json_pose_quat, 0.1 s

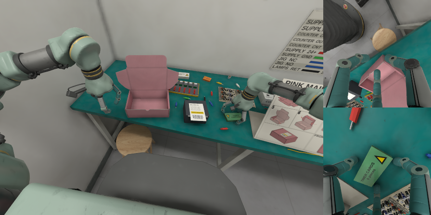R 583 -328 814, 2 2 -100, 98 20 2, 94, tips 0 -58 146, 43 25 147, -49 28 146. L 407 285 989, 0 0 -100, 20 98 0, 41, tips 0 29 146, 25 -14 146, -24 -14 146. Base. Head 9 49. Camera 99 14 1376, 64 10 -76, 15 -99 0
{"right": {"position": [0.583, -0.328, 0.814], "rotation": [0.001, 0.631, 0.775, 0.013], "gripper": 0.094, "thumb": [0.000, -0.058, 0.146], "index": [0.043, 0.025, 0.147], "middle": [-0.049, 0.028, 0.146]}, "left": {"position": [0.407, 0.285, 0.989], "rotation": [0.001, 0.098, 0.995, -0.001], "gripper": 0.041, "thumb": [0.000, 0.029, 0.146], "index": [0.025, -0.014, 0.146], "middle": [-0.024, -0.014, 0.146]}, "base": [0.000, 0.000, 0.000], "head": [0.151, 0.862]}

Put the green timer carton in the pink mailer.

{"right": {"position": [0.581, -0.327, 0.799], "rotation": [-0.001, 0.632, 0.775, 0.024], "gripper": 0.078, "thumb": [0.000, -0.054, 0.147], "index": [0.039, 0.022, 0.147], "middle": [-0.044, 0.026, 0.147]}, "left": {"position": [0.408, 0.285, 0.988], "rotation": [0.000, 0.098, 0.995, -0.001], "gripper": 0.042, "thumb": [0.000, 0.029, 0.147], "index": [0.025, -0.015, 0.146], "middle": [-0.025, -0.014, 0.146]}}
